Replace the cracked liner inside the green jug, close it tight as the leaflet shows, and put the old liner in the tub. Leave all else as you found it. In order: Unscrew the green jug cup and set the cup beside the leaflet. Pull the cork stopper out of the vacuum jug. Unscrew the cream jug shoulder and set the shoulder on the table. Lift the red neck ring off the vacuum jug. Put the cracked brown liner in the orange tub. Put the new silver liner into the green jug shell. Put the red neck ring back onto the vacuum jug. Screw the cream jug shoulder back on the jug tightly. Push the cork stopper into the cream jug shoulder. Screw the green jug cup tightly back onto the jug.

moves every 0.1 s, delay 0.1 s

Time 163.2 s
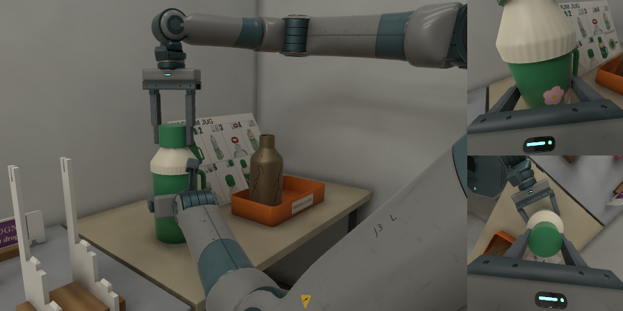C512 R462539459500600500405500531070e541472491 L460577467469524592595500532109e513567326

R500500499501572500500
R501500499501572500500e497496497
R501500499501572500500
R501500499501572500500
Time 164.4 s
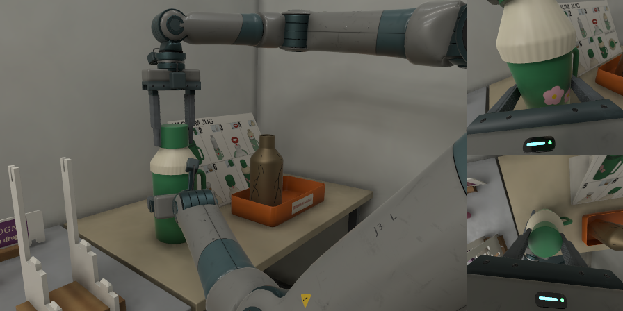C512 R462540459500600500590500544070e541469491 L460577467469524592595500532109e513566326

R501500499500572500500
R500500499500570500500e497496497
R500500499500562500500
R500500498500551500500
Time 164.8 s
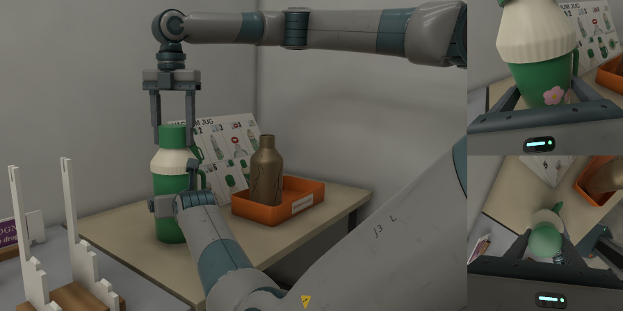C512 R462540459500600500595500468070e541467491 L460577467469524592595500532109e513567326

R501500498500533500500
R501500499500518500500
hold
R500500499500502500515
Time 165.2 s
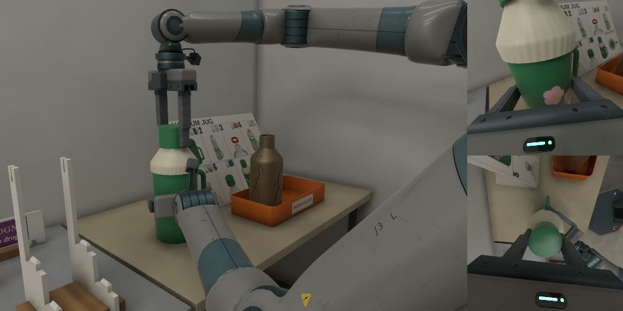C512 R462540459500600500571500430070e541466490 L460577467469524592595500532109e513566326

hold
R501500499500498500500
R501499498500487500500
R501498498500474500500
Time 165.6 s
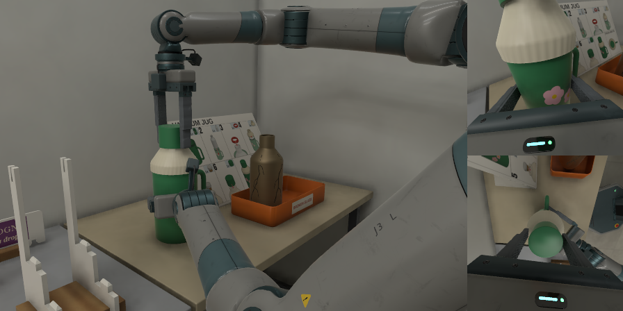C512 R462540459500600500570500429085e541467490 L460577467469524592595500532109e513566326

R501498498500460500500e499503499
R501499499500450500500
R501499499500444500500
R501499499500443500500e498504499
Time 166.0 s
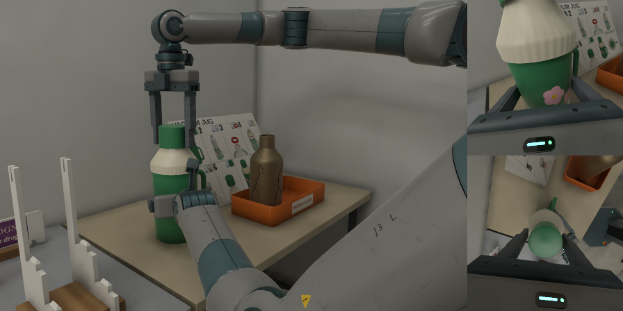C512 R462540459500600500591500458085e541467491 L460577467469524592595500532109e513567326

R501499499500448500500
R501499499500457500500
R501499498500472500500
R500499498500485500500
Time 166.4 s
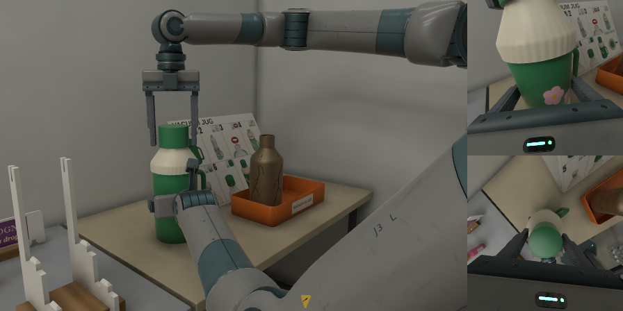C512 R462540459500600500599500515085e541468491 L460577467469524592595500532109e513567326

hold
hold
R501499499
hold
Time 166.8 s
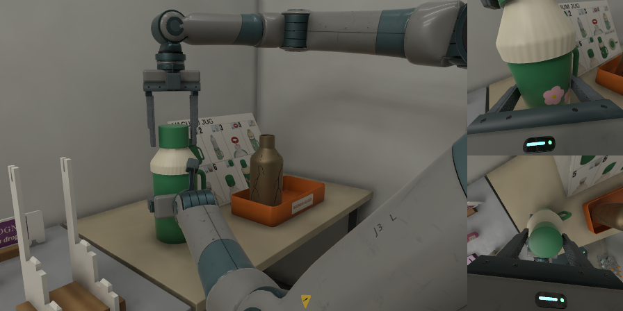C512 R462540459500600500596500528085e541469491 L460577467469524592595500532109e513567326

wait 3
R501499499
hold
hold
R501499499500500500460
R501499499500500500460
R501499499500500500460
R500499499501502500490
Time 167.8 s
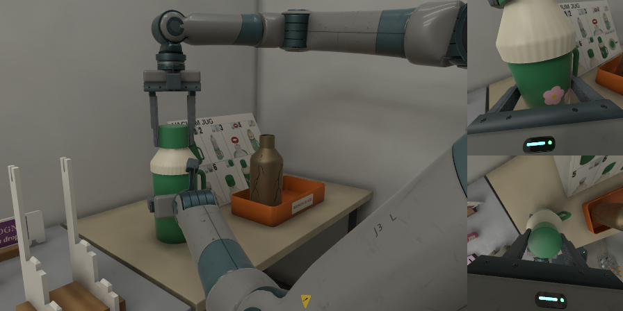C512 R462540459500600500596500527071e541469491 L460577467469524592595500532109e513567326

R500499499501511500490
R500499499500523500490
R501499499500538500500e498498498
R501499499501549500500
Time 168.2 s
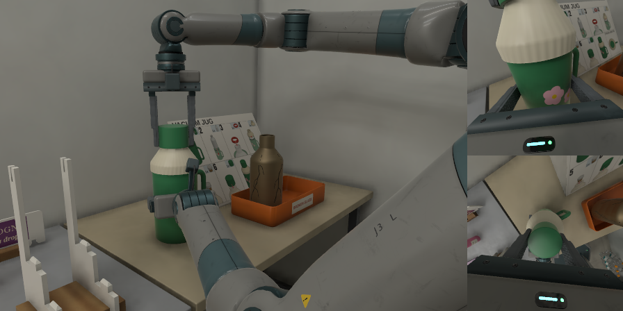C512 R462540459500600500598500518071e541469491 L460577467469524592595500532109e513567326

R501499499501549500500
R500499499501542500500
R500499499500532500500
R500499499501524500500
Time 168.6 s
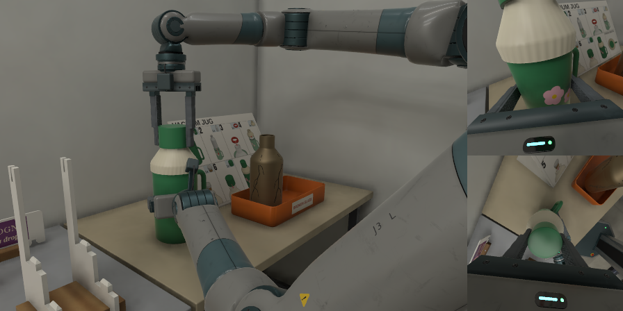C512 R462540459500600500595500469071e541468491 L460577467469524592595500532109e512566325

R500499499501516500500
hold
hold
hold
